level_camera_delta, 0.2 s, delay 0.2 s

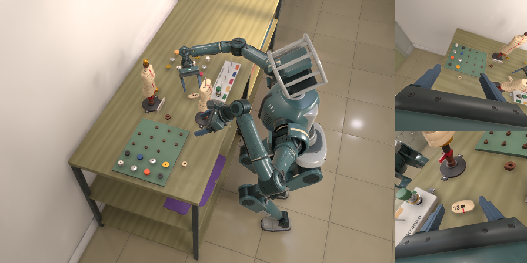R -31 1527 1535, 21 69 -70, -96 0 -29, 81. L 9 1187 988, -71 68 18, 25 0 97, 91. Base. Camera 1585, 0 78 62, 100 0 0

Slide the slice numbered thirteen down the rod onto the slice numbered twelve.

R504531490500500500500 L500500500 B500500500
